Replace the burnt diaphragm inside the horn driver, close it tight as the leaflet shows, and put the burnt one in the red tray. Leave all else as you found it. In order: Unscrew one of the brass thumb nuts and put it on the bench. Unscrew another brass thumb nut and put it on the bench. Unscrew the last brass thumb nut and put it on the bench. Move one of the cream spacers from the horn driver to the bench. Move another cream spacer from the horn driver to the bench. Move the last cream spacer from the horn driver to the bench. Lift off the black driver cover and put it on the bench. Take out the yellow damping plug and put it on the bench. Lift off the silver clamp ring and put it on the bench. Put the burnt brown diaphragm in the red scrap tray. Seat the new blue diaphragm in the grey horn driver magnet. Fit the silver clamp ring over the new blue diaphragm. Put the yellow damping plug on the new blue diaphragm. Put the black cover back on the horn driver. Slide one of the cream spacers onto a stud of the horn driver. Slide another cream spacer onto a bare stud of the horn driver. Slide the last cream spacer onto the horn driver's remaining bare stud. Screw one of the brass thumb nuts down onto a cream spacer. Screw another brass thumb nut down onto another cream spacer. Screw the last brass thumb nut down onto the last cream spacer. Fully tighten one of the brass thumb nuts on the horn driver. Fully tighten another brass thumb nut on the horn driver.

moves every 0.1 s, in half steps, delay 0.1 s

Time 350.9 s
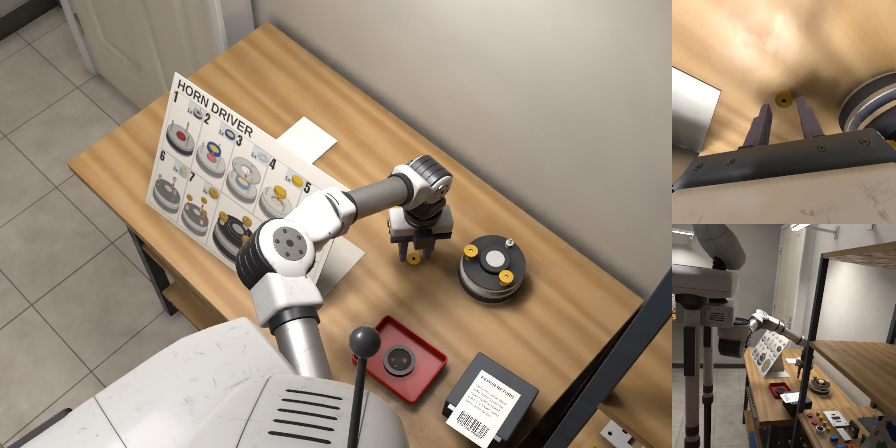C559 R534842440499600497598502519035e474745386

R500500500504492499500
R500500500
hold
hold
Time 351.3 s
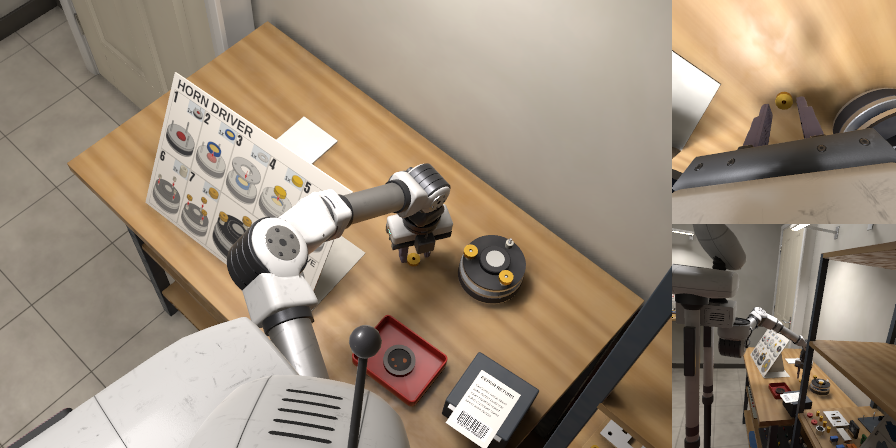C559 R534842440500600500597500526035e474744385

R500510500
R500524500498502498500
R500530500
R500526500500500500485
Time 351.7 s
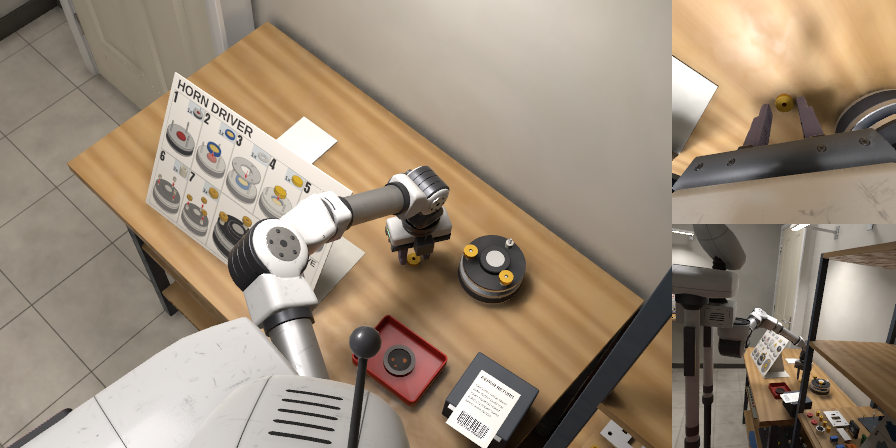C559 R534846440500600499597500525035e474747386

R500514502
hold
hold
hold
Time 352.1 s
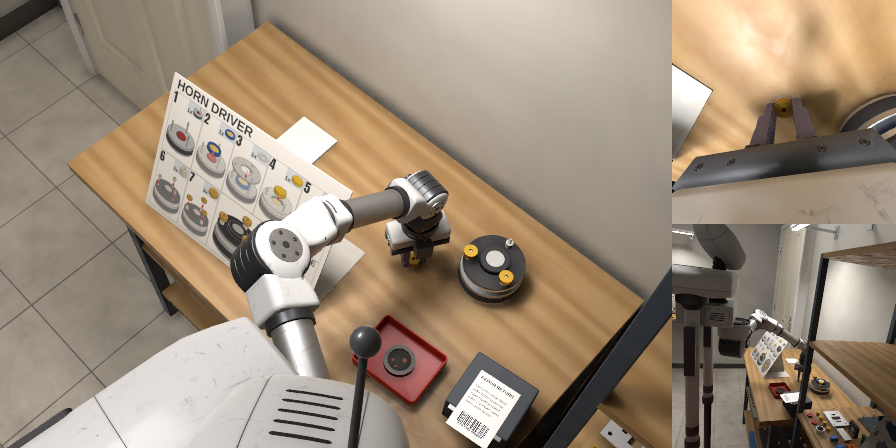C559 R534848440500600500597500525023e475747386

R502486500500498500500
R502468500500496500500
R510438500500486500500
R522416500500474498500
R542410499500460500500
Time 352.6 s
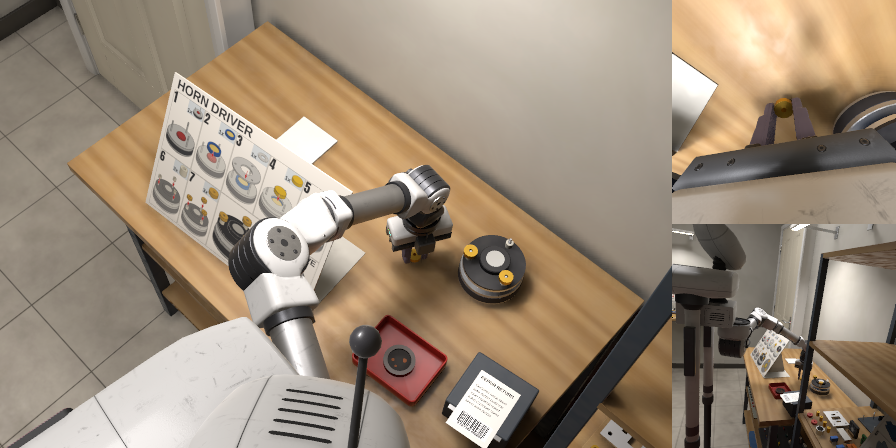C559 R535839440500600500595500531023e475741385

R559416500500450500500
R577428499500444500500
R589442501500438500500
R602460501500436500500e573492514
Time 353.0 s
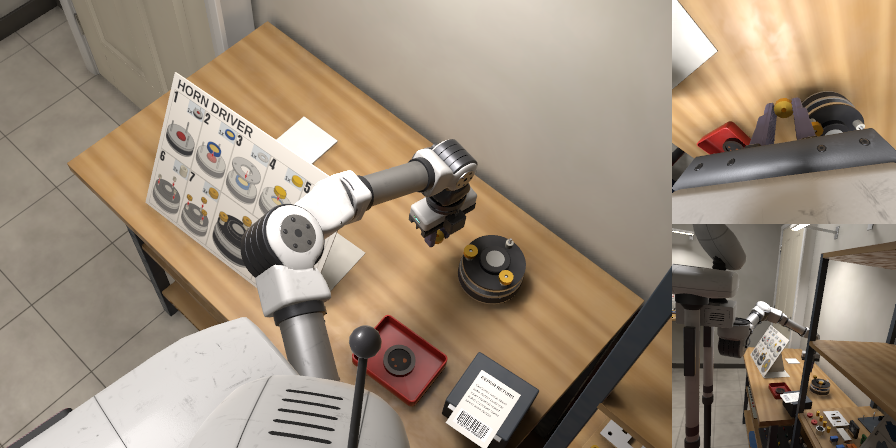C559 R548823440500600500578500562023e485732386

R606476500500438500500e572514516
R606496500502444500500e576526517
R599512499502450500500e582526514
R577524499502462500500e566522509
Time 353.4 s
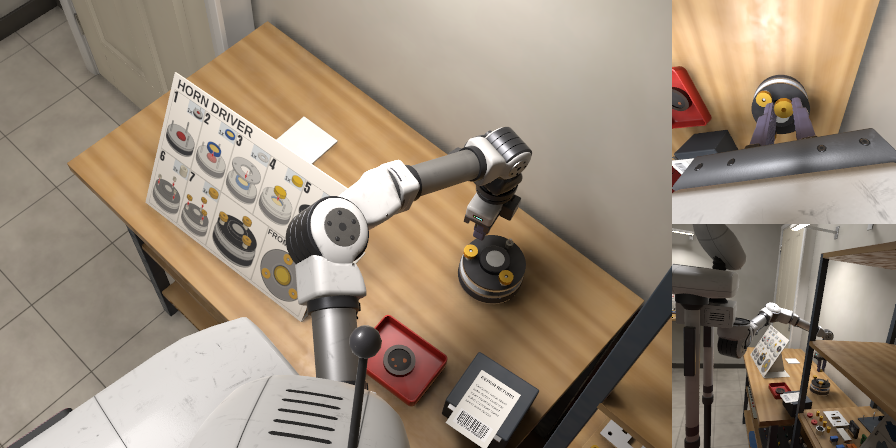C559 R566819440500600500550500587023e497735389

R547530500500474498500e544520507
R518524501500486498500e517514503
hold
hold
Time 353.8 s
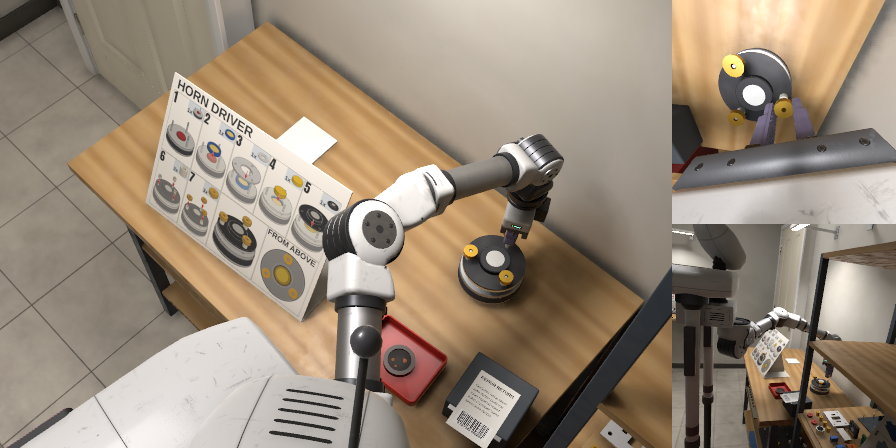C559 R577824440500600500530500595023e507739390

hold
R500500500
R502502498
R502504498
R500506498
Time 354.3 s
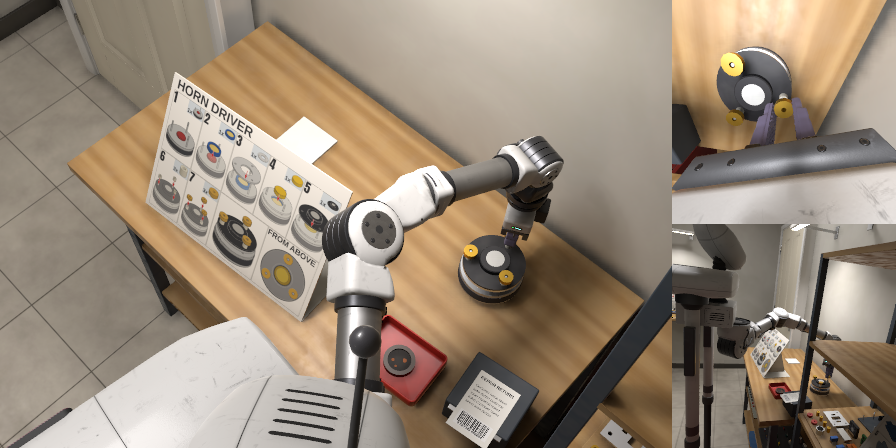C559 R577825440501600500531500595023e507739390

R500508500
R500510500
R500510500
R498510500
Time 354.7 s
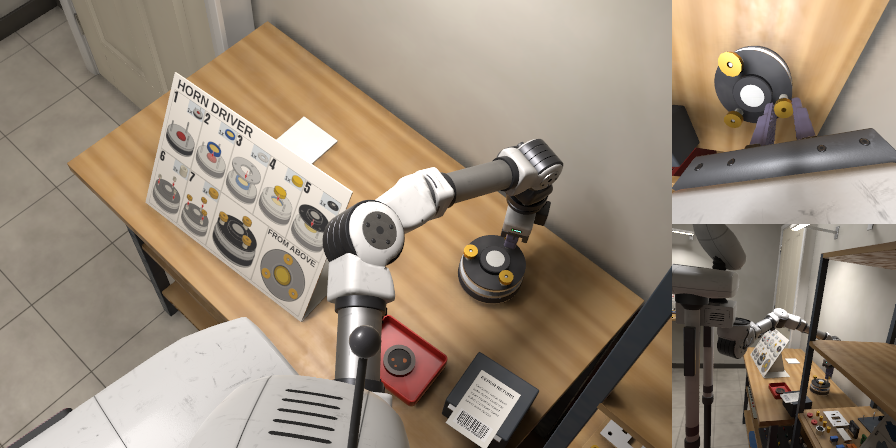C559 R578827440501600500531500595023e507740390

R500510500
R500506500
hold
hold
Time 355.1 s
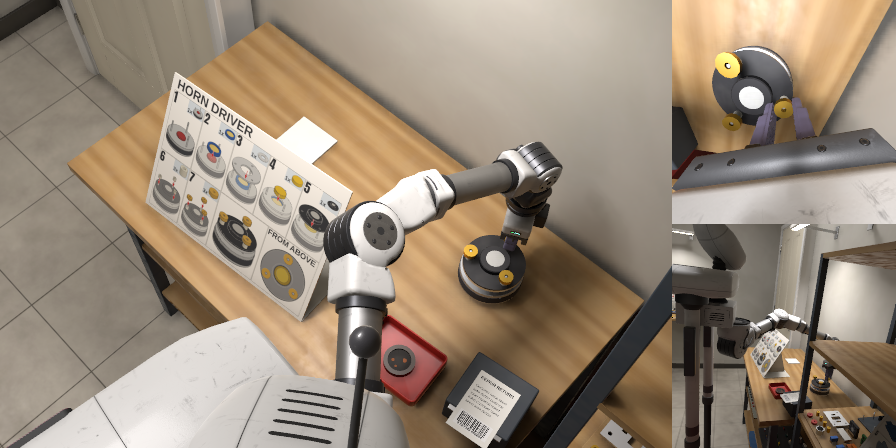C559 R577828440501600500531500595023e507741391

R500500500500546502500
R500500500500594502500
R500500500500620500500
R500500500500622500500
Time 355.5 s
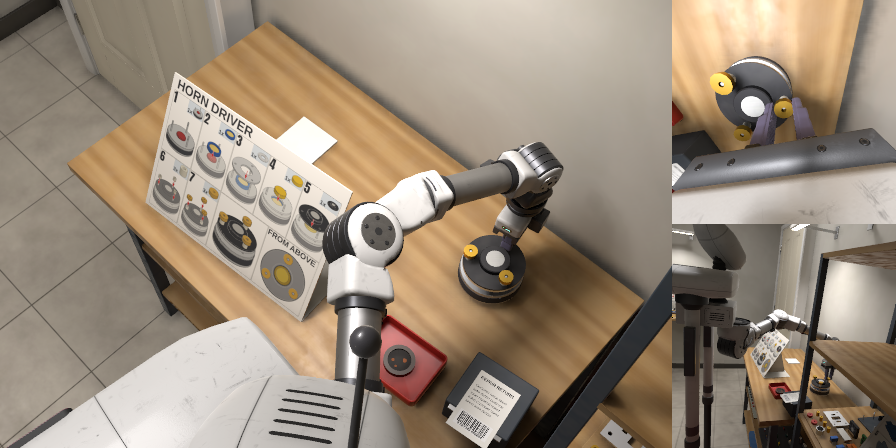C559 R577828440500600500574500568023e506743391

R500500500498624500500
R500500500498624500500
R500500500498622500500
R500500500500622500500
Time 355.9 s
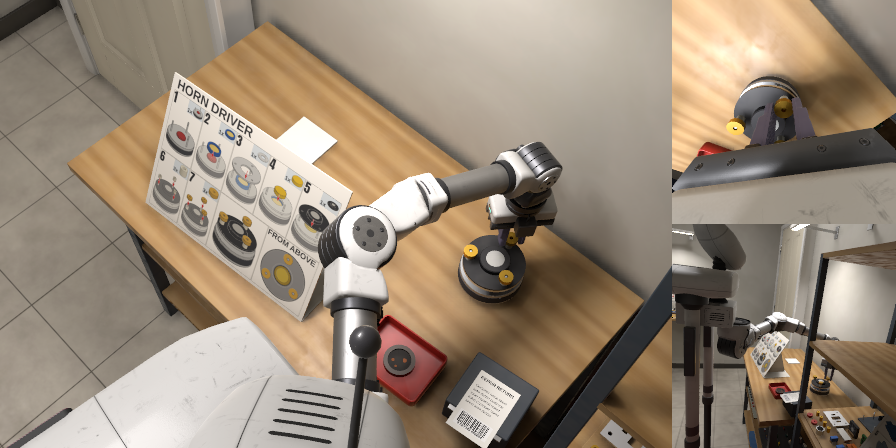C559 R577828440500600500599500488023e504746392

R500500500500622500500
R502500500500624502500
R502500500498624502500
R502500500498622502500
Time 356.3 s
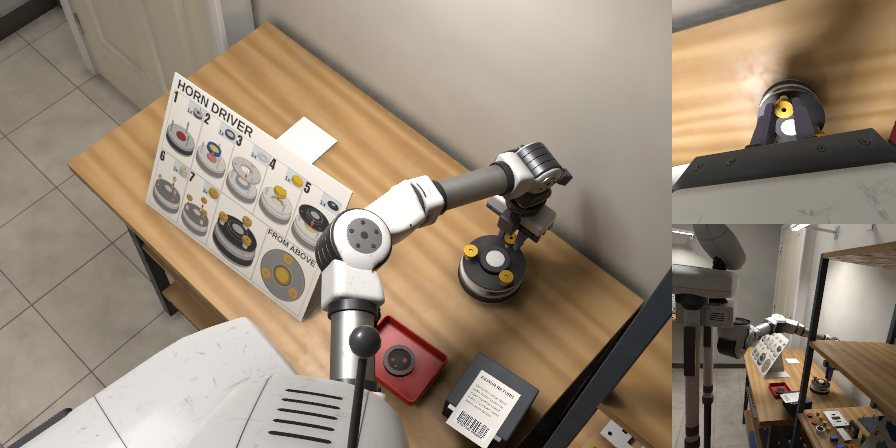C559 R577828440500600500556500417023e503749392

R502502500498622500500
R502502500498624500500
R502502500498624500500
R502502500498622500500
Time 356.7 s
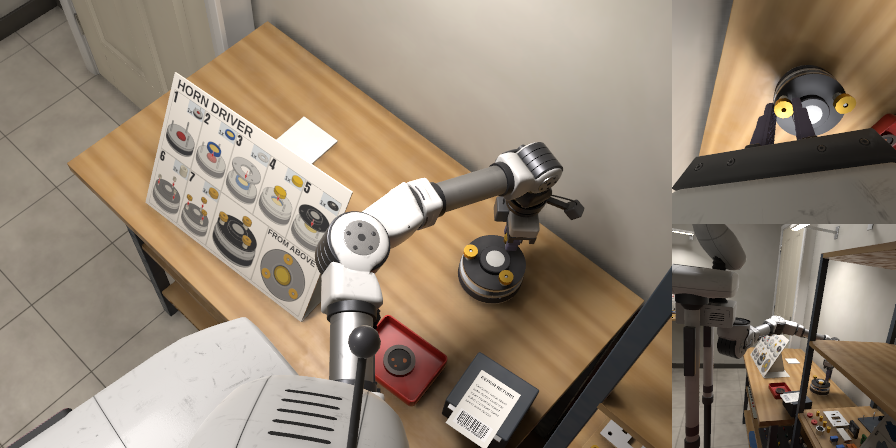C559 R577828440500600500474500403023e503752392

R502502500498622500500
R502502498498624500500
R502502498498624502500
R502502498498622502500
